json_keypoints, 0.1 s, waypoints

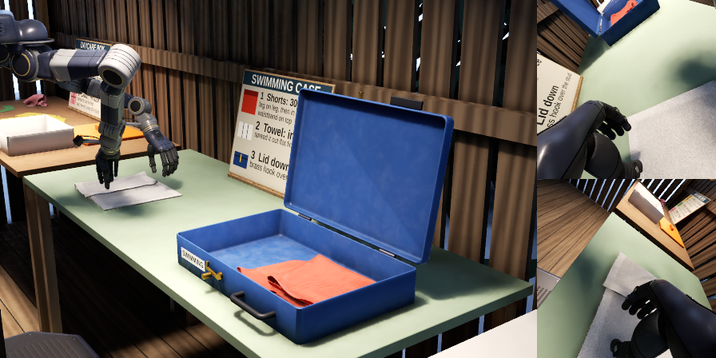R 296 -144 76, 1 1 -100, 19 98 1, 46, tips 15 16 124, 21 77 125, 4 77 125, -13 78 122, -28 80 109. L 503 -129 76, 0 1 -100, -21 98 1, 46, tips 15 -16 124, 21 -77 125, 4 -77 126, -13 -78 122, -28 -79 109. Base. Camera -515 -2232 716, 55 79 -28, 82 -58 -1
{"right": {"points": [295.1, -144.5, 195.7, 290.0, -176.1, 75.4, 302.4, -111.3, 75.9], "thumb": [15.0, 16.2, 124.4], "index": [21.1, 77.0, 125.4], "middle": [3.9, 77.4, 125.4], "ring": [-12.9, 77.6, 122.0], "little": [-27.8, 79.7, 109.1]}, "left": {"points": [503.4, -129.5, 196.1, 496.1, -96.3, 76.4, 509.9, -160.7, 75.8], "thumb": [15.1, -16.3, 124.3], "index": [20.9, -77.1, 125.3], "middle": [4.2, -77.4, 125.5], "ring": [-12.9, -78.0, 121.9], "little": [-27.5, -79.4, 109.1]}, "base": [0.0, 0.0, 0.000]}

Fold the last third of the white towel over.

{"right": {"points": [288.8, -182.7, 186.0, 283.9, -214.4, 65.8, 296.7, -149.6, 66.3], "thumb": [15.1, 16.0, 124.4], "index": [21.1, 77.1, 125.4], "middle": [3.9, 76.9, 125.3], "little": [-27.7, 79.9, 109.1]}, "left": {"points": [506.5, -189.8, 186.1, 495.3, -154.8, 67.1, 516.4, -217.6, 65.2], "thumb": [15.2, -16.1, 124.3], "index": [20.9, -77.6, 125.2], "middle": [4.2, -77.8, 125.4], "ring": [-12.9, -78.1, 121.8], "little": [-27.5, -79.6, 109.1]}, "base": [-0.8, -0.6, 0.000]}
